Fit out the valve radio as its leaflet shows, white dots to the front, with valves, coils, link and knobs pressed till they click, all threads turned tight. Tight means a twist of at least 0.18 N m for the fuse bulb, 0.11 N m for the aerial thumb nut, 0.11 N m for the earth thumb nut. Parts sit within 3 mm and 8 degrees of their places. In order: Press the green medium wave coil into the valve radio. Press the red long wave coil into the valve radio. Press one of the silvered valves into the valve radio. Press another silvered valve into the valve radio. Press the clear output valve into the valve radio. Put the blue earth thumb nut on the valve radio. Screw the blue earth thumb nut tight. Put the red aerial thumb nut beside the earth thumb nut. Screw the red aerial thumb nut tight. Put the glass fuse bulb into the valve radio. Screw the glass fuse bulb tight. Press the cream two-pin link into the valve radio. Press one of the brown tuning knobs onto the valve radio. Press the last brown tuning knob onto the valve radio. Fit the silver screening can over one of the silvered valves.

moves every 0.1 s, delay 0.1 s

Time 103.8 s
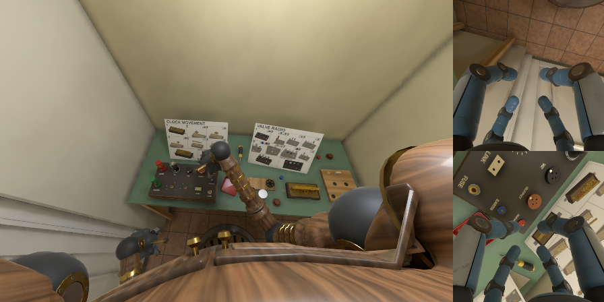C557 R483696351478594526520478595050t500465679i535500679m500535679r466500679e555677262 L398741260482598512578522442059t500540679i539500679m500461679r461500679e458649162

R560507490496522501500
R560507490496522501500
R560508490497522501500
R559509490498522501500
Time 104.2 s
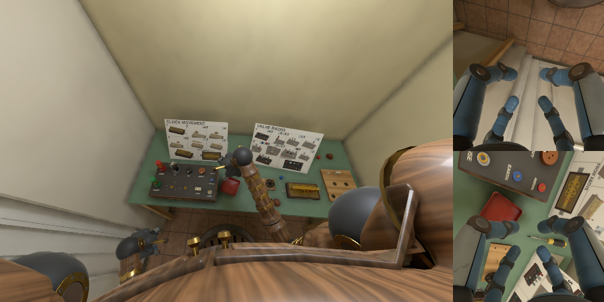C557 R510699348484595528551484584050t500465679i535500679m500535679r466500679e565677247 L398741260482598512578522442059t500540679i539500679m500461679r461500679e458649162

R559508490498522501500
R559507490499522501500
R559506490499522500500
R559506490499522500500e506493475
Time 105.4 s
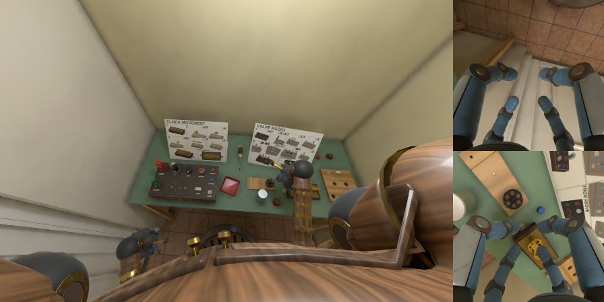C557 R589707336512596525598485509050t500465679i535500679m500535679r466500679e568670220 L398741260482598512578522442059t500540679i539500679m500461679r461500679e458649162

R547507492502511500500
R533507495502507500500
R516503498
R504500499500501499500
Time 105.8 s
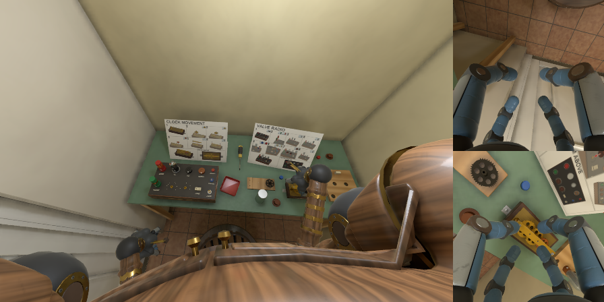C557 R607709333515595526599486495050t500465679i535500679m500535679r466500679e566671219 L398740260482598512578522442059t500540679i539500679m500461679r461500679e458649162

R499500500
R498500501
B500498500
B502488498
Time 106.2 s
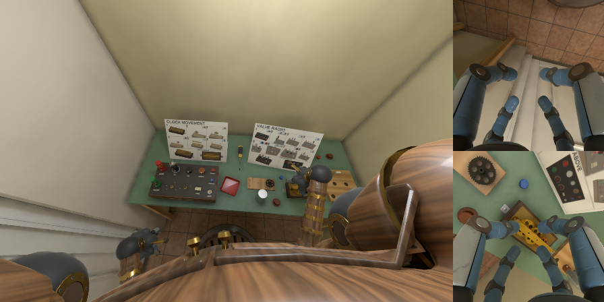C557 R607709333516595526599485494050t500465679i535500679m500535679r466500679e566671220 L398741260482598512578522442059t500540679i539500679m500461679r461500679e458649162

B504474495
B505461492
B506453491
B507449490
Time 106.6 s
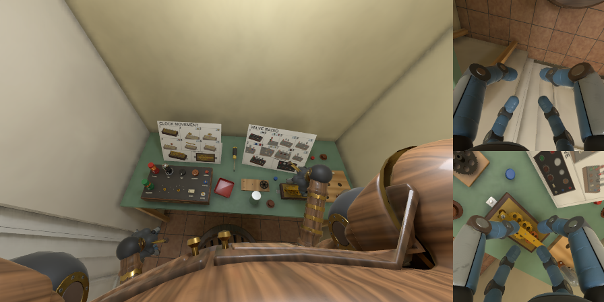C557 R609709333516595526599485494050t500465679i535500679m500535679r466500679e566671220 L399741260482598512578521442059t500540679i539500679m500461679r461500679e458649161

B507451490
B506458492
B504470494
B502485497
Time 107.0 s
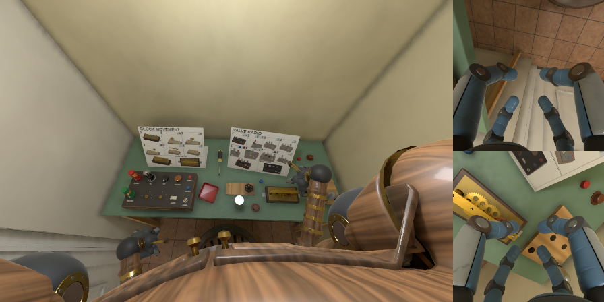C557 R606710333515595525599486495050t500465679i535500679m500535679r466500679e563671218 L397740259481598511578522442059t500540679i539500679m500461679r461500679e454649160

hold
hold
hold
hold
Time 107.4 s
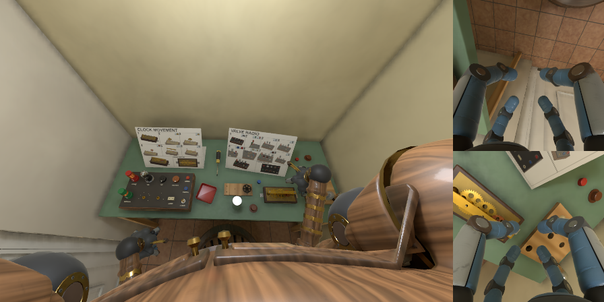C557 R607709333516595526599485495050t500465679i535500679m500535679r466500679e567670220 L398741260482598512578522442059t500540679i539500679m500461679r461500679e459649162

hold
hold
hold
hold
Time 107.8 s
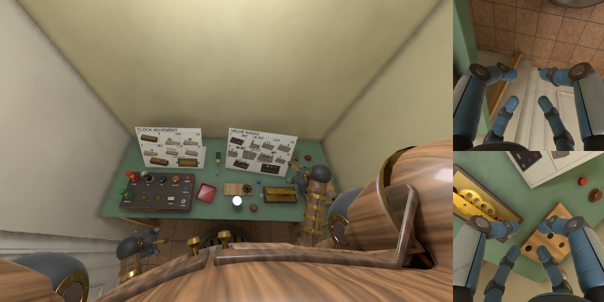C557 R607710333516595526599485494050t500465679i535500679m500535679r466500679e566671219 L398740260481598512578522442059t500540679i539500679m500461679r461500679e457649162

hold
R514493499499507503500
R531488498498515505500
R545488498500523505500
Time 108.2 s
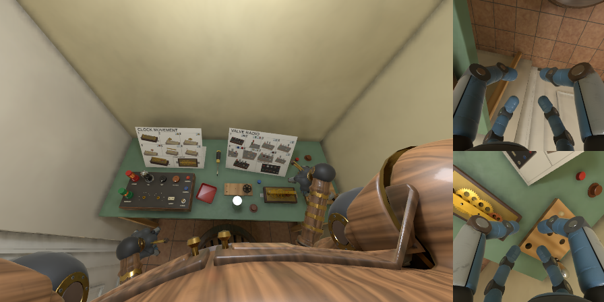C557 R612707333515596524598488487050t500465679i535500679m500535679r466500679e566671222 L398741260482598512578522442059t500540679i539500679m500461679r461500679e458649162

R554491498503530503500
R557493497506533501500
R557494495507531499500
R557496494503523500500
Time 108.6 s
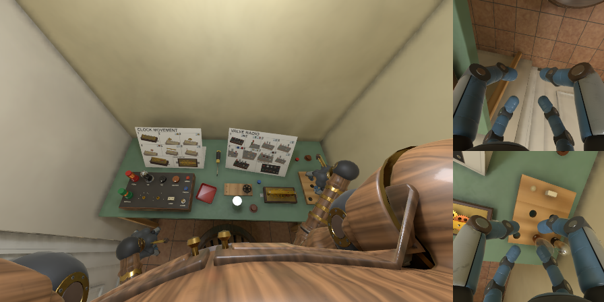C557 R635704331520596522584495446050t500465679i535500679m500535679r466500679e563675237 L398740260482598512578522442059t500540679i539500679m500461679r461500679e458649162

R556499493498515503500
R550503490493509507500
R541508486490504510500
R536510484489501511500
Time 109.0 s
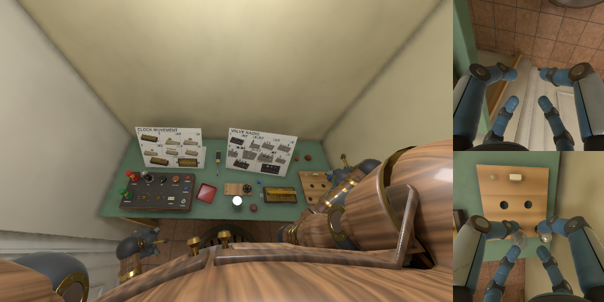C557 R658705327515598513571498430050t500465679i535500679m500535679r466500679e567677260 L398740260482598512578522442059t500540679i539500679m500461679r461500679e458649162

R533513483490500510500
R530516482492499508500
R519514486495499505500
R507509493
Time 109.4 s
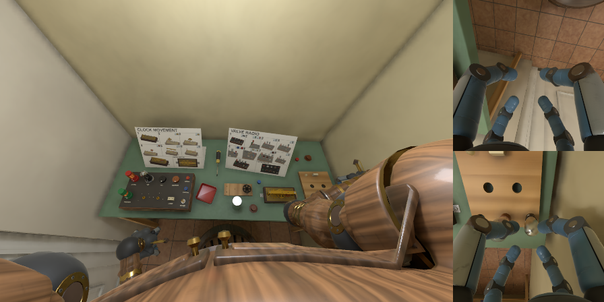C557 R671712319500600501572501431050t500465679i535500679m500535679r466500679e576673283 L398740259482598512578522442059t500540679i539500679m500461679r461500679e458649161

R500504498
hold
R499499499
hold
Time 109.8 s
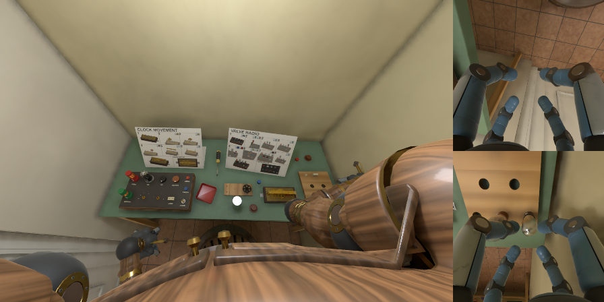C557 R671713319500600500572500431050t500465679i535500679m500535679r466500679e578672285 L398740260482598512578522442059t500540679i539500679m500461679r461500679e458649162

hold
hold
hold
R498499500
hold
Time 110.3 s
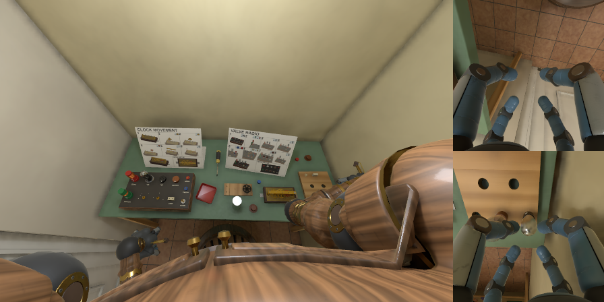C557 R672714319500600500572500431050t500465679i535500679m500535679r466500679e578672285 L398740260482598512578522442059t500540679i539500679m500461679r461500679e458649162

hold
R500513499500501500500
R501526498
R500529498
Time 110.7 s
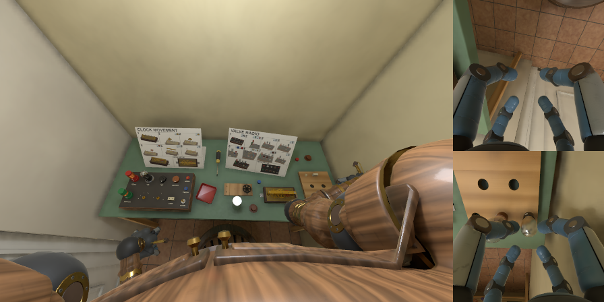C557 R672716319500600500572500430050t500465679i535500679m500535679r466500679e577672284 L398740260482598512578522442059t500540679i539500679m500461679r461500679e458649162

R499525498
R499515499
hold
hold
